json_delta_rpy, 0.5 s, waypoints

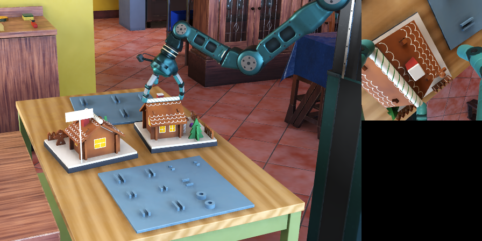R 417 -465 173, -7 -33 -94, -96 -24 15, 131, tips 0 -80 152, 56 33 155, -66 38 152. Base. Camera 1385 1136 783, -51 -78 -36, -84 54 2

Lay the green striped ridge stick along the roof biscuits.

{"arm": {"position": {"x": -0.3, "y": -0.2, "z": 0.1}, "grip": 0.91, "thumb": {"thumb_x": 0.0, "thumb_y": -1.1, "thumb_z": 0.0}, "index": {"index_x": 1.0, "index_y": 1.0, "index_z": 0.0}, "middle": {"middle_x": -1.4, "middle_y": 1.2, "middle_z": -0.1}}, "base": {"forward": -0.1, "left": 0.0, "turn_left": 0.0}}
